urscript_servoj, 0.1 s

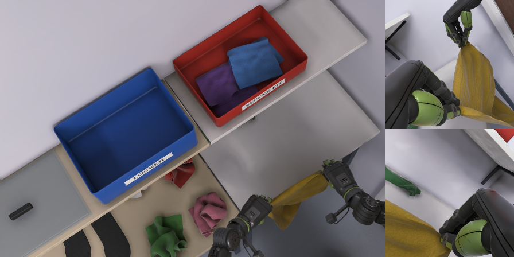R joints 11 37 -35 133 -15 -78 56, 453 -193 180, 48 -6 -88, 87 -11 48, 0, tips 14 40 124, 20 49 125, 4 50 125, -12 47 121, -27 49 109. L joints 66 46 -82 100 112 -31 -47, 457 33 181, 10 -39 -91, -20 89 -40, 0, tips 14 -39 126, 20 -50 125, 4 -51 126, -13 -47 122, -28 -49 110. Torso joints 467. Base. Camera 158 321 1932, 36 -13 -92, -55 -83 -10
servoj([0.2002, 0.6442, -0.6194, 2.3240, -0.2652, -1.3545, 0.9788]) # right
rq_move(255) # right
set_thumb([0.014, 0.040, 0.124]) # right
set_index([0.020, 0.049, 0.125]) # right
set_middle([0.004, 0.050, 0.125]) # right
set_ring([-0.012, 0.047, 0.121]) # right
set_little([-0.027, 0.049, 0.109]) # right
servoj([1.1469, 0.7963, -1.4285, 1.7524, 1.9503, -0.5482, -0.8223]) # left
rq_move(255) # left
set_thumb([0.014, -0.039, 0.126]) # left
set_index([0.020, -0.050, 0.125]) # left
set_middle([0.004, -0.051, 0.126]) # left
set_ring([-0.013, -0.047, 0.122]) # left
set_little([-0.028, -0.049, 0.110]) # left
set_torso([0.467])
set_base([0.000, 0.000, 0.0000])

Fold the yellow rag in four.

servoj([0.1973, 0.6456, -0.6190, 2.3301, -0.2682, -1.3570, 0.9797]) # right
set_thumb([0.019, 0.070, 0.110]) # right
set_index([0.019, 0.032, 0.118]) # right
set_middle([0.005, 0.043, 0.121]) # right
servoj([1.1481, 0.7997, -1.4302, 1.7595, 1.9469, -0.5461, -0.8166]) # left
set_thumb([0.018, -0.074, 0.109]) # left
set_index([0.019, -0.032, 0.117]) # left
set_middle([0.005, -0.041, 0.121]) # left
set_ring([-0.013, -0.048, 0.122]) # left
set_base([0.003, 0.000, 0.0001])
